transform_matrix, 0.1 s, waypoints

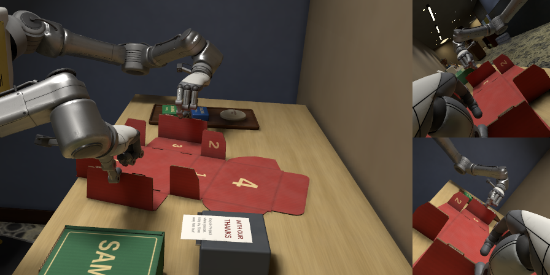R 641 -199 75, -1 37 -93, 0 93 37, 3, tips 18 41 118, 18 73 124, 7 47 80, -11 44 71. L 636 195 75, 1 -37 -93, -1 93 -37, 3, tips 18 -41 118, 18 -73 124, 7 -47 80, -11 -43 72. Base. Camera 1028 -963 473, -25 90 -35, 96 29 6
right matrix: -1.000 -0.005 -0.005 0.641 -0.006 0.928 0.373 -0.199 0.003 0.373 -0.928 0.075; gripper: 0.003; thumb: 0.018 0.041 0.118; index: 0.018 0.073 0.124; middle: 0.007 0.047 0.080; ring: -0.011 0.044 0.071
left matrix: -1.000 -0.009 0.007 0.636 -0.011 0.929 -0.369 0.195 -0.003 -0.369 -0.929 0.075; gripper: 0.003; thumb: 0.018 -0.041 0.118; index: 0.018 -0.073 0.124; middle: 0.007 -0.047 0.080; ring: -0.011 -0.043 0.072
base: 0.000 0.000 0.000

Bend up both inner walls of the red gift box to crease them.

right matrix: -1.000 -0.003 -0.005 0.639 -0.005 0.913 0.408 -0.166 0.003 0.408 -0.913 0.095; gripper: 0.010; thumb: 0.017 0.033 0.123; index: 0.017 0.072 0.123
left matrix: -1.000 -0.009 0.004 0.636 -0.010 0.914 -0.406 0.162 0.000 -0.406 -0.914 0.095; gripper: 0.010; thumb: 0.017 -0.033 0.122; index: 0.018 -0.072 0.124; middle: 0.007 -0.048 0.080
